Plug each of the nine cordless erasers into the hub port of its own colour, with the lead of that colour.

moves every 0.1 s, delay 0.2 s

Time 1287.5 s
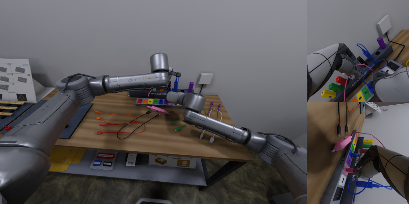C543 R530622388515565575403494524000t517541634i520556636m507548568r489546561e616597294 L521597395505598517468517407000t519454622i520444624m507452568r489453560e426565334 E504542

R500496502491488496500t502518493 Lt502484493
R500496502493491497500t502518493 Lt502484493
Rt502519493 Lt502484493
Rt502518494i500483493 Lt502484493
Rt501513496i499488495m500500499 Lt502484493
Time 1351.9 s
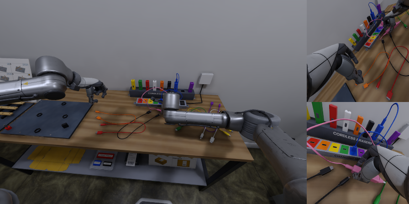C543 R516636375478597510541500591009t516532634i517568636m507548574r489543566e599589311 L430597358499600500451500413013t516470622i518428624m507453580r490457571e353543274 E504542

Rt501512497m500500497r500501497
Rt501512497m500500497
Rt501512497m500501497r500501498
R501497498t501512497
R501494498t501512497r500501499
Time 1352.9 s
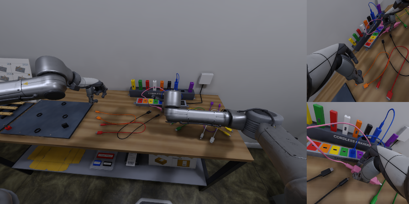C543 R516630374477597510539500592010t516532634i517567635m507549568r489547560e601586311 L430597358499600500451500413013t516470622i518428624m507453580r490457571e353543274 E504542

R510471495500496502500t501512497e515483498
R512472494501496502500t501512496e516484496
R514472493501496502500t501512496
R517475492500496502500t501512496
R519477492500496502500t501512497
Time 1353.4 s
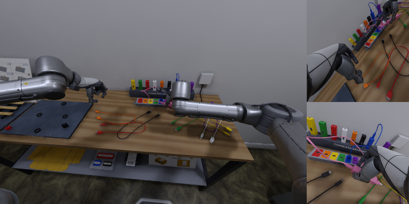C543 R521616372473596509532500595010t516532634i517567635m507549568r489547560e609578310 L430597358500600500451500413013t516470622i518428624m507453580r490457571e353542274 E504542

R520480492500496502500t501512497
R520483491501496502500t501512497
R521487490501496502500t501513497
R521490490500496502500t501513497
R518492492500496502500t501513497
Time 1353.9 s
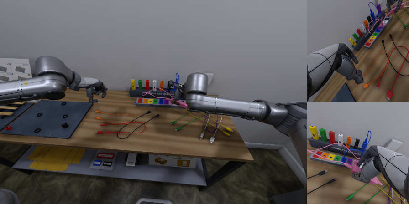C543 R530606368469595508525500597010t516532634i517567635m507549568r489547560e621572303 L430597358500600500451500413013t516470622i518428624m507453580r490457571e353543274 E504542

R514495493t501513497
R509498495500498501500t501512497e508494493
Rt501513496
Rt501513496
Rt501513496
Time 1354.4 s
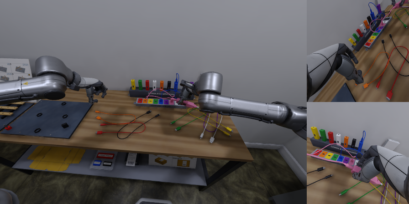C543 R536604365467594507521500598009t516532634i517567635m507549568r489547560e628569297 L430597358499600500451500413013t516470622i518428624m507453580r490457571e352542274 E504542

Rt501512497
Rt501512497
R499499500500500497500t500510497i501491497
R495500501499499492500t500508498i501492498
R492501502498499488500t500507498i501493498
R490501502497499486500t500506499i501494499r500499501
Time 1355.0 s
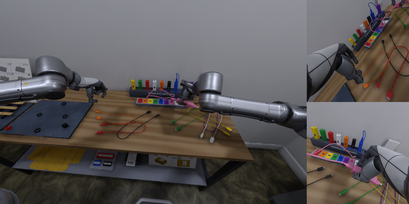C543 R536604366469595506521500598010t516532634i516568635m507549568r489547560e626569299 L430597358499600500451500413013t516470622i518428624m507453580r490457571e352542274 E504542

R490501502497499486500t500506499m500500501
R490501502497498486500t500505499i501495499m500499502r500499502
R491501501498498486500t500505499
R491501502498498487500t500505499m499500502r500499502
R491502502498499487500t500505499
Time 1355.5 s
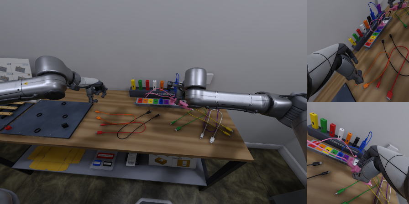C543 R532606367493600501518500598010t515532634i517568636m507548569r489546562e614564310 L430597358499600500451500413013t516470622i518428624m507453580r490457571e353542274 E504542

R491502502497499486500t500505499m500500502
R493501501498499489500t500505499
hold
hold
hold
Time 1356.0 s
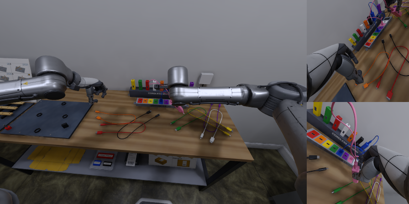C543 R528607368514599497516500599010t515532634i517568636m507548571r489545563e603560317 L430597357499600500451500413013t516470622i518428624m507453580r490457571e353542274 E504542

hold
R500499499
hold
Rt500505499i500496499m500500501r500500501
Rt500507498i500494498
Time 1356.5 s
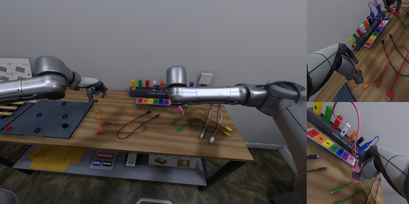C543 R528607368514599497516500599010t515532634i517568636m507548572r489545563e603561317 L430597358499600500451500413013t516470622i518428624m507453580r490457571e353542274 E504542

R504498500501499505500t500508498i501492498m500500499r500500499
R507497501501498510500t500508498m500501497r500501498e519502489
R510496502502497513500t500509498i501491498r500501498
R509496502502497513500t500509498m500501498r500501498
R509497502502498513500t500509498
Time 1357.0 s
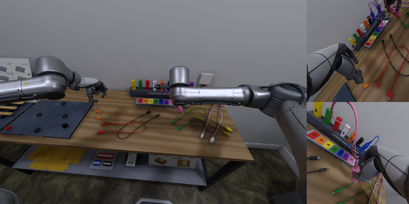C543 R530607369505600498514501599010t516532634i517568636m507548570r489546562e610561313 L430597358500600500451500413013t516470622i518428624m507453580r490457571e353542274 E504542

R508497502501498513500t500509498m500500499
R508497502501498513500t500509498
R509497502502498513500t500509498
R509497502502498513500t500509497
R508497501502497512500t500509497
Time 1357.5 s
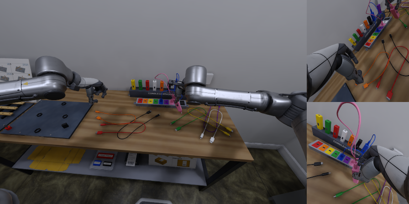C543 R533606371481598501510501600010t516532634i516568636m507549568r489546561e621566305 L430597358500600500451500413013t516470622i518428624m507453580r490457571e353543274 E504542

R506498500501498508500t500509497
Rt500509498
Rt500509498
Rt500509498
Rt500509498
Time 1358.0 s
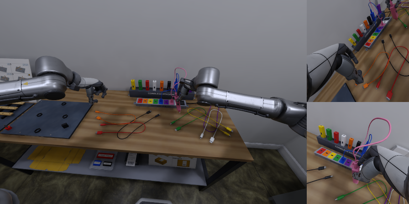C543 R534605371470595502507501600010t516532634i516568636m507549568r489546561e625569300 L430597358499600500451500413013t516470622i518428624m507453580r490457571e352543274 E504542

Rt500509498
Rt500509498
Rt500509498
Rt500509498
Rt500509498
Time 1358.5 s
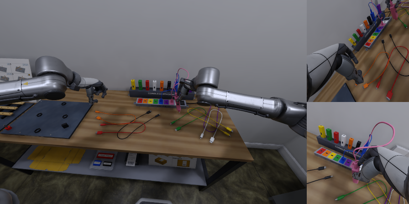C543 R534605371470595502507500600010t516532634i516568636m507549568r489546561e625569300 L430597358499600500451500413013t516470622i518428624m507453580r490457571e352543274 E504542

Rt500509498
Rt500509497
Rt499509497
R501498499t500510497i502490497
R505493500500500501500t500511497i502488496
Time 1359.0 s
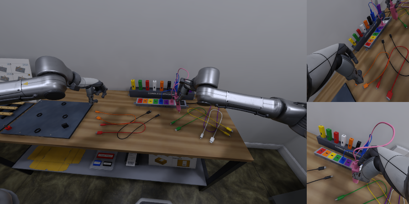C543 R534605371470595502507500600010t516533634i516568636m507549568r489546561e625569300 L430597358499600500451500413013t516470622i518428624m507453580r490457571e352543274 E504542

R511486502t500511497
R518479505501500503500t500512497
R522474509501500504500t500512497
R524473514500500505500t500512497i502489497e511483491
R524474518500500505500t500512497e508481494
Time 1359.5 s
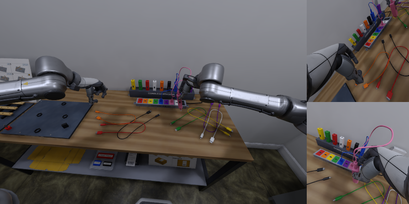C543 R539599373467594502507500600009t516532634i517568635m507549568r489546561e629564296 L430597358499600500451500413013t516470622i518428624m507453580r490457571e353543274 E504542

R522477523501500506500t500512497
R520480527501500506500t499512497
R518485531501501506500t499512497
R515488533501501506500t499512497
R512493535t499512497
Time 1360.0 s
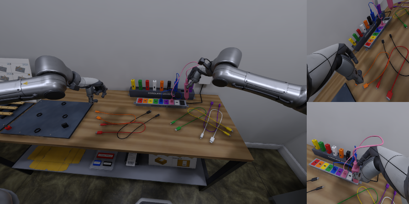C543 R549587385458591502507501600009t516533634i517568635m507549568r489546561e631558295 L430596358499600500451500413013t516470622i518428624m507453580r490457571e352542274 E504542

R509496536501500502500t499512497
R505501537t499512497
R502504536t499512497
R500507531t499512497
R499507525t500512497
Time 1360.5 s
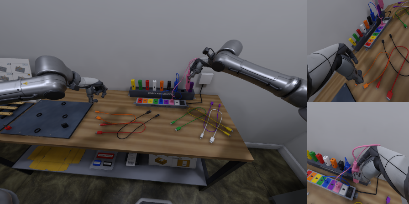C543 R554586404453588502507501600009t516533634i517568636m507549568r489546561e623558303 L430596358499600500451500413013t516470622i518428624m507453580r490457571e352542274 E504542

R498507518t500512497
R498506511t500512497
R499503505t500512497
Rt500512497
R500499499t500512497
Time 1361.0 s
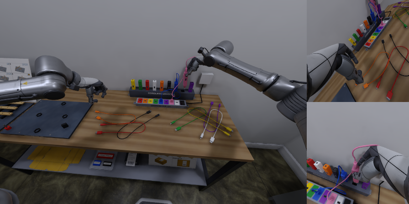C543 R553589414453588503507501600009t516533634i517568636m507549568r489546561e616560309 L430596357499600500451500413013t516470622i518428624m507453580r490457571e352542274 E504542

Rt500512497
Rt500512497
Rt500512497
R501500498500501501500t500512497
R504502498500502504500t500512497e503501497
R505504498500502506500t500512497e504504496
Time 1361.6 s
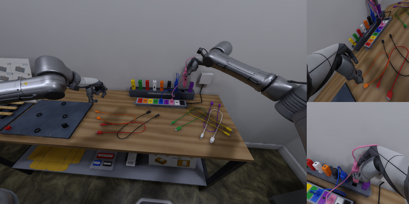C543 R553590415453588504508500600009t516533634i517568636m507549568r489546561e616560309 L430596357499600500451500413013t516470622i518428624m507453580r490457571e352542274 E504542

R505508498501503507500t500512497
R503511498501503506500t500512497
R502515498t500512497
R500516498t500512497
R500516499t500512497
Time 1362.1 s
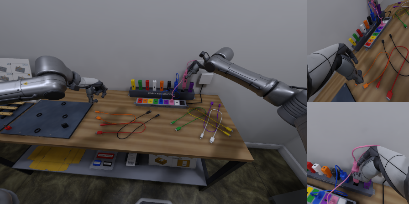C543 R554596415445584506512500599009t516533634i517568636m507549568r489546561e619565306 L430597357499600500451500413013t516470622i518428624m507453580r490457571e352542274 E504542

R501515499t500512497
R501512499t500512497
R500509498t500512496
R500506498t500512496
R500505498t500512497
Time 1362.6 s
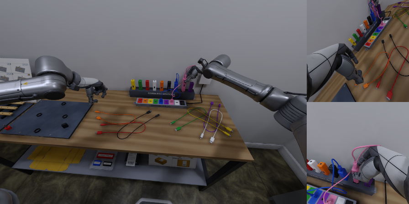C543 R554602415445584506512500599009t516533634i517568636m507549568r489546561e618569306 L430597357499600500451500413013t516470622i518428624m507453580r490457571e352542274 E504542

R501506499t500511497
R501507499t500511497
Rt500512497i501489497
Rt500512497
Rt501512497
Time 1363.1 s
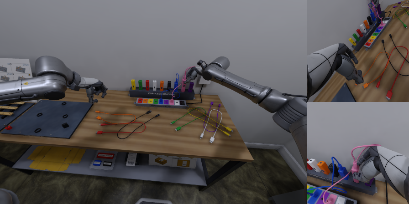C543 R554603415445583506511500599009t516533634i517567635m507549568r489546561e619570306 L430597358499600500451500413013t516470622i518428624m507453580r490457571e353543275 E504542

Rt500512497
R502503499t500512497
R502500499t500512497
R502499499500502501500t501512497
R501498499500503501500t500512497 L501499499
R500499498500504500500t500512497
R499500498500503500500t500512497
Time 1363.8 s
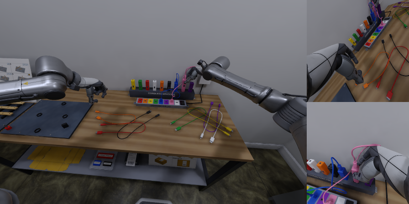C543 R554603415445583507514500599009t516533634i517568635m507549568r489546561e619570305 L430597358499600500451500413013t516470622i518428624m507453580r490457571e352542274 E504542

R499501498500502500500t500512497
R500502498t500512497
R501503498t500512497
R501504499t500512497
R502505499t500512497
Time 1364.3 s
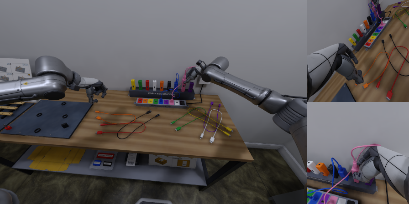C543 R554603415445583509517500599009t516533634i517568636m507549568r489546561e619571305 L430597358499600500451500413013t516470622i518428624m507453580r490457571e353542274 E504542

Rt500512497
Rt501512497
Rt501512497
Rt501512497
R501503499t501512497
R501499499t501512497
R501496499t501512497
Rt501512497
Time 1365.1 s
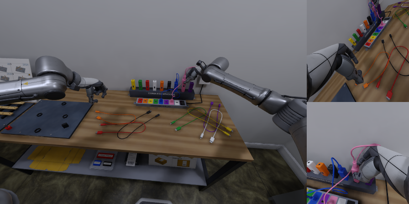C543 R554603415445583509517500599009t516533634i517568636m507549568r489546561e619571305 L430597358499600500451500413013t516470622i518428624m507453580r490457571e353543274 E504542

Rt501512497
R500497498t500512497
Rt501512497
Rt501512497
Rt501512497
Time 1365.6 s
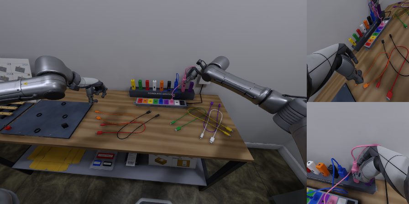C543 R554602414445583509517500599009t516533634i517568636m507549568r489546561e619570305 L430597357499600500451500413013t516470622i518428624m507453580r490457571e352542274 E504542

Rt501512497
R500500499t501512497
R500500500500499500500t501512497
R500502500t500512497
R500502499t500512497
R501503498t500512497
R502504498t500512497
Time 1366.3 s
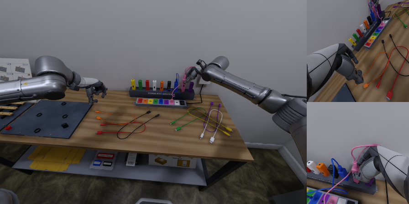C543 R554603415445583508516500599009t516533634i517568636m507549568r489546561e618571305 L430597357499600500451500413013t516470622i518428624m507453580r490457571e352542274 E504542

R502504499t500512497
R501505499t500512497
Rt500512497
Rt501512497
Rt501512497
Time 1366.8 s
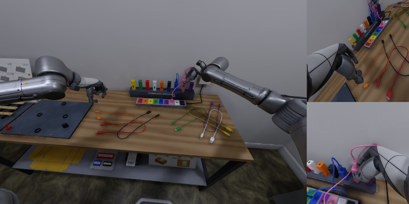C543 R554603415445583509516500599009t516533634i517568636m507549568r489546561e618571306 L430597358499600500451500413013t516470622i518428624m507453580r490457571e353543275 E504542

Rt501512497
R502503499t501512496
R502499499t501512496
R502497499500501500500t501512497
Rt501512497
R501498497t501512497
R501499497t501512497
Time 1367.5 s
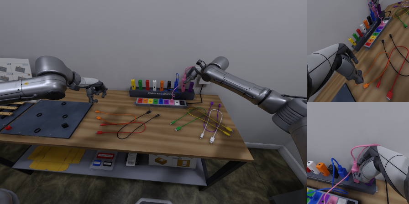C543 R554603415445583509517500599009t516533634i517568636m507549568r489546561e618571305 L430597357499600500451500413013t516470622i518428624m507453580r490457571e352542274 E504542

R500500498t501512497
R500501499t501512497
R500502499t501512497
R501503499t501512497
R501504499t501512497
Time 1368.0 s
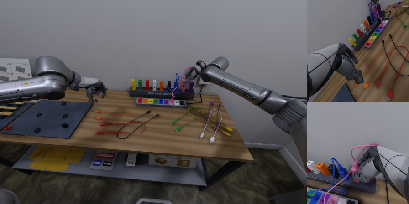C543 R554603414445583509517500599009t516533634i517568636m507549568r489546561e619571305 L430597357499600500451500413013t516470622i518428624m507453580r490457571e352542274 E504542

Rt501512497
Rt501512497
Rt501512497
Rt501512497
R502502499t501512497
R502499499t501512497
R501496499t501512497e499495502
Rt501512497
